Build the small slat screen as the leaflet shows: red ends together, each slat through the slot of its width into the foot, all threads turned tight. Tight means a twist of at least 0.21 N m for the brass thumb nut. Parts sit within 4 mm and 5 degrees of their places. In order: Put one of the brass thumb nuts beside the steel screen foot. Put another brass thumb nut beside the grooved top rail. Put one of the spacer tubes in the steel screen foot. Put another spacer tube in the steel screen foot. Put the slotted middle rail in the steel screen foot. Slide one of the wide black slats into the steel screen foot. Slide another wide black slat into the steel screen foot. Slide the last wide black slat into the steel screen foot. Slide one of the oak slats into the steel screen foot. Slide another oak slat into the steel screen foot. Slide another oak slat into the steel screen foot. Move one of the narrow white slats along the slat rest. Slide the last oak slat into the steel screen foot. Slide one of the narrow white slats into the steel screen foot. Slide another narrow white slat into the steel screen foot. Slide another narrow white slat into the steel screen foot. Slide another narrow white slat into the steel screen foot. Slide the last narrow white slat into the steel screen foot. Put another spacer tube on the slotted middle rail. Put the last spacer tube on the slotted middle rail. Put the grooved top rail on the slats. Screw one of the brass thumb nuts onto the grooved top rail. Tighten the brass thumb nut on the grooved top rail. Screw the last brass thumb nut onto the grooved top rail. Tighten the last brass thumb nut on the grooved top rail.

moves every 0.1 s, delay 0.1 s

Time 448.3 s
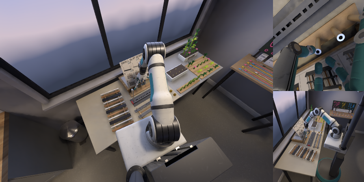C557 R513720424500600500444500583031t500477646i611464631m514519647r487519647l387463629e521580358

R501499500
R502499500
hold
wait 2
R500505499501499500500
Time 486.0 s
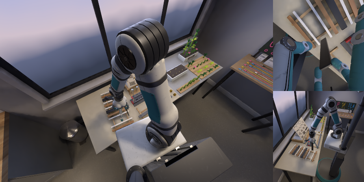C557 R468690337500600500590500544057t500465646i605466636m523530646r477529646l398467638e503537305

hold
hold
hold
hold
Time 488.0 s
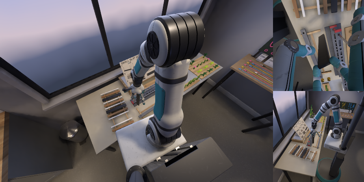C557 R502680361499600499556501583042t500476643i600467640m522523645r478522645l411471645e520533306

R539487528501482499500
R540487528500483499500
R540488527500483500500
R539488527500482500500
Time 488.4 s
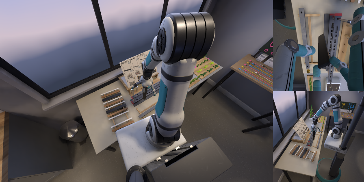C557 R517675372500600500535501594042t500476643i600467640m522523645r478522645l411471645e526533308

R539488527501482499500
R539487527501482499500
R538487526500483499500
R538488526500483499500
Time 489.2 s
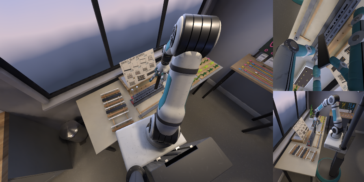C557 R552664398499600500478500598042t500476643i600467640m522523645r478522645l411471645e537538318

R519491527501484499500
R512493526501485500500
R505495523500487500500
R500496519500490500500
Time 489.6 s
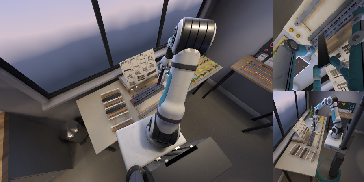C557 R559661410500600500455500589042t500476643i600467640m522523645r478522645l411471645e540543326

R497497514501493500500
R496498509501495500500
R497499504501497500500
R498499501
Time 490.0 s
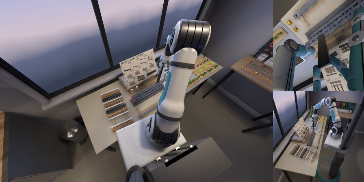C557 R558660416500600500446500584042t500476643i600467640m522523645r478522645l411471645e540546330

R499499500500499500500
hold
hold
hold
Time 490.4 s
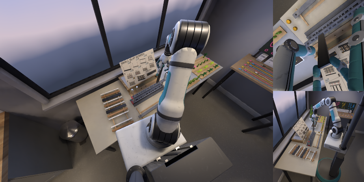C557 R558660417500600500445500583042t500476643i600467640m522523645r478522645l411471645e540546330

hold
hold
R500498498
hold
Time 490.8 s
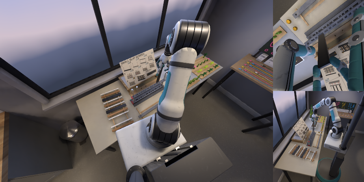C557 R558660417500600500445500583042t500476643i600467640m522523645r478522645l411471645e540546330

hold
hold
hold
hold
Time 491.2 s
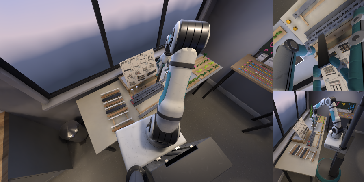C557 R558660416500600500445500583042t500476643i600467640m522523645r478522645l411471645e540546330

hold
hold
hold
hold
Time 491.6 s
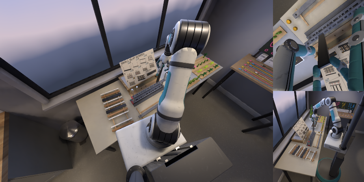C557 R558660416500600500445500583042t500476643i600467640m522523645r478522645l411471645e540546330

hold
hold
hold
hold
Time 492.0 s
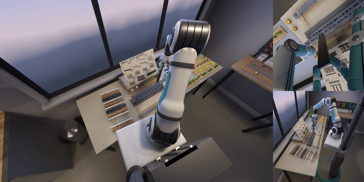C557 R558660416500600500445500583042t500476643i600467640m522523645r478522645l411471645e540546330

hold
hold
hold
hold
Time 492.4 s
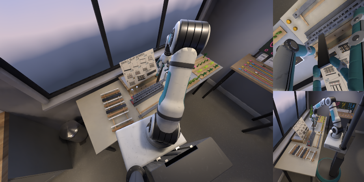C557 R558660416500600500445500583042t500476643i600467640m522523645r478522645l411471645e540546330

hold
hold
hold
hold
hold
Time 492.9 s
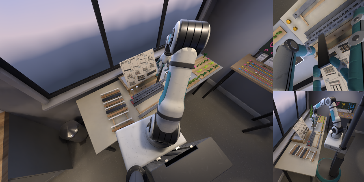C557 R558660416500600500445500583042t500476643i600467640m522523645r478522645l411471645e540546330

hold
hold
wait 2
R500501499
R500503499
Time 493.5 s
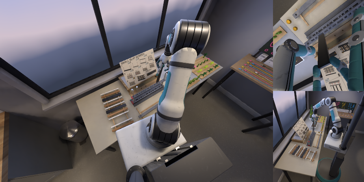C557 R558660416500600500445500583042t500476643i600467640m522523645r478522645l411471645e540546330

R500505500
R500507500
R501508500
R501508501
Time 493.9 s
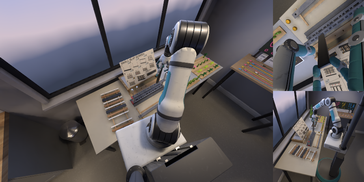C557 R558662417500600500445500583042t500476643i600467640m522523645r478522645l411471645e540547332

R501506501
R500503500
hold
hold
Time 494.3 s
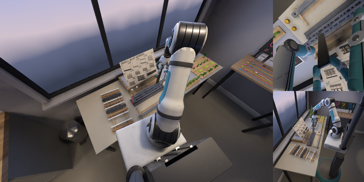C557 R558666418500600500445500583042t500476643i600467640m522523645r478522645l411471645e541548333

hold
hold
hold
hold
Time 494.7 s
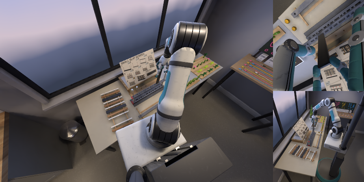C557 R558666418500600500445500583042t500476643i600467640m522523645r478522645l411471645e541548333

hold
hold
hold
hold
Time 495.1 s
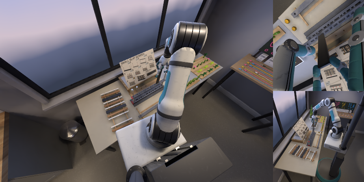C557 R558666418500600500445500583042t500476643i600467640m522523645r478522645l411471645e541548333

hold
hold
hold
hold
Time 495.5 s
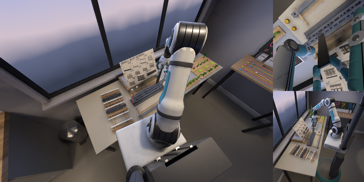C557 R558666418500600500445500583042t500476643i600467640m522523645r478522645l411471645e541548333

hold
hold
hold
hold
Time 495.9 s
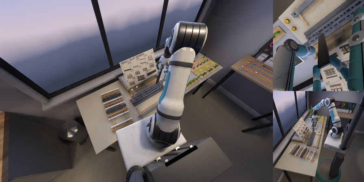C557 R558666418500600500445500583042t500476643i600467640m522523645r478522645l411471645e541548333

hold
hold
R500500499
R500501498
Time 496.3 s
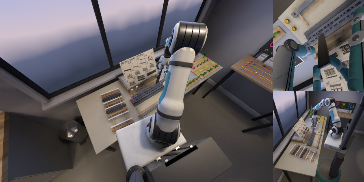C557 R558666418500600500445500583042t500476643i600467640m522523645r478522645l411471645e541548333

R501501498
R501502499
R500502499
R500502499
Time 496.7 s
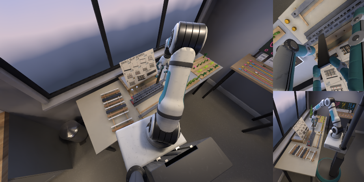C557 R558667418500600500445500583042t500476643i600467640m522523645r478522645l411471645e541549334

R500502498
R500502498
R500501499
R500500499
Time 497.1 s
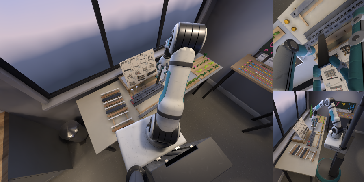C557 R558668417500600500445500583042t500476643i600467640m522523645r478522645l411471645e541549334

hold
hold
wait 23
R500504498501499499500
R499510498501498499500
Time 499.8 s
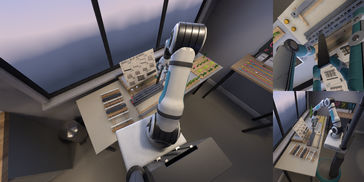C557 R558668418500600500445500583042t500476643i600467640m522523645r478522645l411471645e541549334

R499521498
R500531498501499500500
R500537498
R500536499
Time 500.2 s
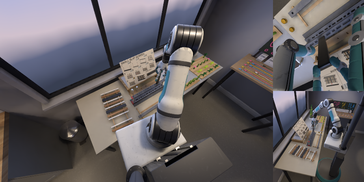C557 R558680417501600501443500582042t500476643i600467640m522523645r478522645l411471645e542552338

R500529499
R500521499
R500513498
R500508498m494498499r506498498
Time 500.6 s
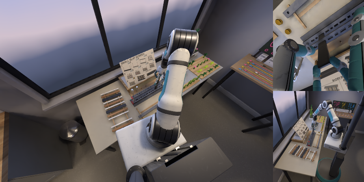C557 R558691417500600501443499582042t500476643i600467640m522523645r478522645l411471645e543559344

R500505498t500495502i503499498m497501500r503502500l494498497
R501504498t500485503i504499497m503509501r497510501l487495492
R501504497t500479503i510497491m506514501r493515501l483494489
R501505497t500483502m506514501r494515501l484495489
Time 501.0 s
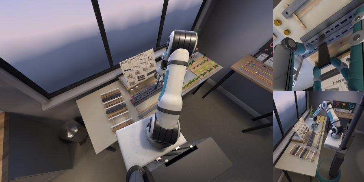C557 R558695417501600501443499582055t500466645i602467639m524528646r477527646l403468641e543560345

R501505497i509497493m504509501l488496490
R501504497m501504500r499504500l493498494
R501502497i506498494m500501500
hold
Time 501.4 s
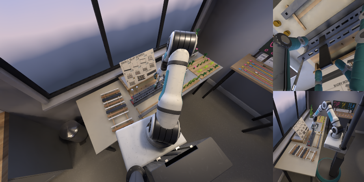C557 R559697416500600501443499582079t500453646i610464632m528539646r472539646l388464630e544561346

hold
hold
hold
R500494498
R500488498
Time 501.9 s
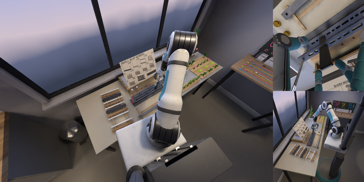C557 R559698416501600501443499582079t500453646i613463629m528539646r472539646l387463629e544561346

R496481495500501500500
R491478490500503500500t500501500m499499500r501499500
R480482481500507500500t500504500m497496500r502496500
R471488471500511500500i499500501m498498500r502497500l501500501
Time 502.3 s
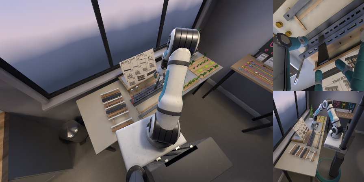C557 R557690414501600501445499583079t500453646i613463629m528539646r472539646l387463629e542556341

R466492466500512500500t500501500i500500501m500499500r500499500l500500501
R463494464499513500500t500500501m500500501r500500501
R463495464499513500500t500504499i499501501m498497499r502497499l502500501
R464495464500513500500t500501500i500501500m499499500r501499500l501500500
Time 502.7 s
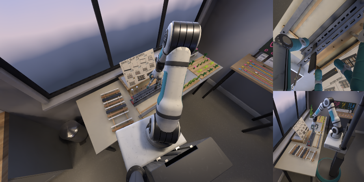C557 R543687400501600501461500592074t500456647i613463629m527536647r473536647l387463629e535547333

R464495463500514501500i501500499m499499500l498499498
R463494463500514501500l498500498
R463494464500513501500l496499496
R464495464499513501500
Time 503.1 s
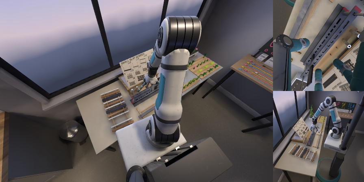C557 R526685384501600501481499598071t500457647i613464629m525535647r474535647l390464632e528540323

R464496465499513501500l498499498
R464497466500513501500
R463501469500513501500
R462505474499514501500l496499496
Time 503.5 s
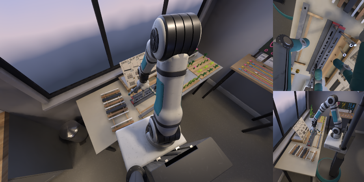C557 R512683370501600501498499600071t500457647i613464629m525535647r474535647l391464633e522536313

R461510479499514501500
R460515483500513501500
R459520487500513501500l498499498
R458523490500513501500
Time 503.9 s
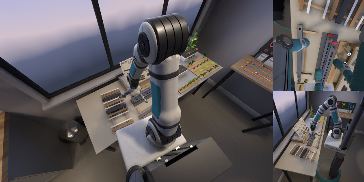C557 R492687359501600501522499598071t500457647i613464629m525535647r474535647l391465632e514536312

R458525492500513501500
R457526493500514501500l496499496
R457526494500514501500
R458526494500513501500
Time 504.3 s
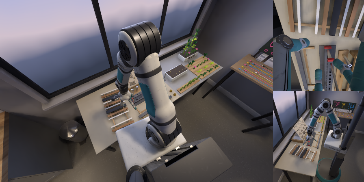C557 R473698354501600501542499591071t500457647i613464629m525535647r474535647l391464633e499544319

R458526493500513501500
R458526492500513501500
R458526492500513501500
R458525493500513501500
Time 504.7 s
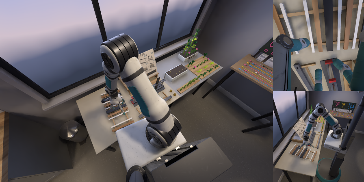C557 R454710351502600500559499580071t500457647i613464629m525535647r474535647l391464632e484555322

R458525493500514502500
R459525493500514502500
R459525493500513501500
R459526493500513501500
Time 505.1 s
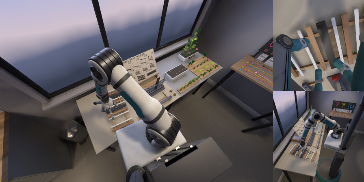C557 R435722348501600500575499566071t500457647i613464629m525535647r474535647l391464632e471568322

R462528493500513501500
R468529494501512501500
R481526496501510501500
R494522498500507501500
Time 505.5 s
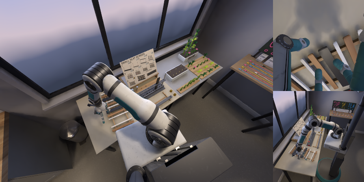C557 R418735345501600500587499550071t500457647i613464629m525535647r474535647l391464632e460583320

R501512499
R502503500500501501500
hold
hold
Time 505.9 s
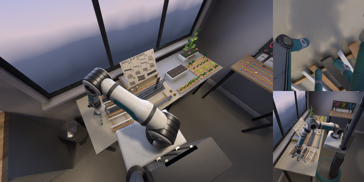C557 R416742345500600500590500544071t500457647i613464629m525535647r474535647l391464632e458589321

hold
hold
R502498501
hold
hold
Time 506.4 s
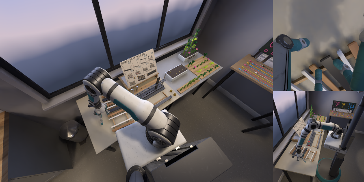C557 R416741345500600500590500544071t500457647i613464629m525535647r474535647l391464632e458589321

hold
R501505499
R502510500
R502513500500501500500
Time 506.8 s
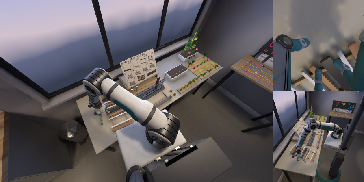C557 R416743345500600500590500544071t500457647i613464629m525535647r474535647l391464632e458589321

R501513500t500502500m499499500r501499500
R501509499t500505500m497496500r503496500
R502504499t500505500
Rt500505500m497496500r503496500
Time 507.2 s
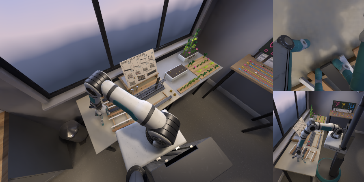C557 R416748345500600500590500543065t500460647i613464629m524533647r476533647l391464632e457594322

R501499500t500504500m497496500r503496500
Rt500502499i499500501m499499499r501499499l497499497
Rt500501499i495501504m498499499r502499499l499500499
Ri494502505l501500501
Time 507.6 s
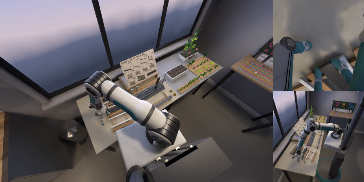C557 R416748345500600500590500543058t500465646i613464629m523530646r477530646l391464632e456595322

R501498499t500502500i494502505m497498500r503498500
R501495499i496501504l501500500
R502491500i496501503l501500501
R503481500i496501503
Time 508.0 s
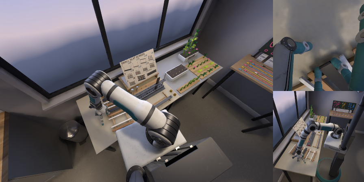C557 R416747345500600500590500543056t500466646i607465635m522529647r477529647l393465634e457594322

R504470501i498501501m498499499l503501502
R509460504i498501501l501501501
R514455506r502499499
R520453509i499500501
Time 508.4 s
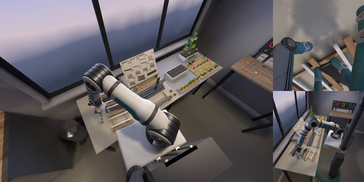C557 R419733346500600500590500543055t500467646i602467637m523528646r477529647l396466637e460583321

R526453511
R531456514
R535460515
R538465517
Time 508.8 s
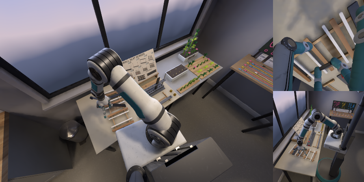C557 R430713352499600500590501543055t500467646i602467638m522528646r477529646l395466636e472565321

R539469517
R537474517
R534477516
R529477513
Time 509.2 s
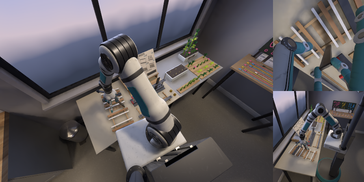C557 R446701360499600500590501543055t500467646i602467638m522528646r477529646l395466636e485553321

R523477509
R516479506
R510483504
R505490501
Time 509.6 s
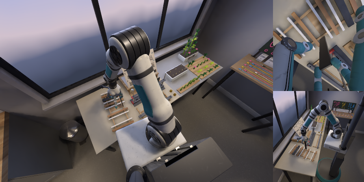C557 R455691364500600500590500543055t500467646i602467638m522528646r477529646l395466636e494547319

hold
hold
hold
hold
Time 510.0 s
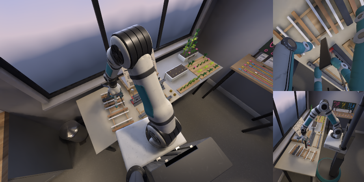C557 R456690364500600500590500543055t500467646i602467638m522528646r477529646l395466636e496545318

hold
hold
hold
hold
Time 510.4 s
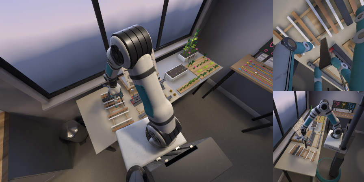C557 R455690364500600500590500543055t500467646i602467638m522528646r477529646l395466636e496545318

hold
hold
hold
hold
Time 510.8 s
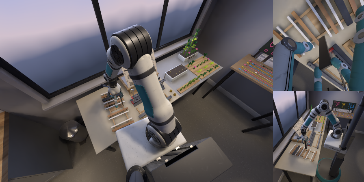C557 R455690364500600500590500543055t500467646i602467638m522528646r477529646l395466636e496545318

hold
hold
hold
hold
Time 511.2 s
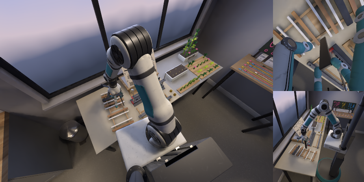C557 R455690364500600500590500543055t500467646i602467638m522528646r477529646l395466636e496545318

hold
hold
R502499499500499500500t500502499m497498499r503499499
R503498497t500505498i498501501m495496498r505496498l499500499
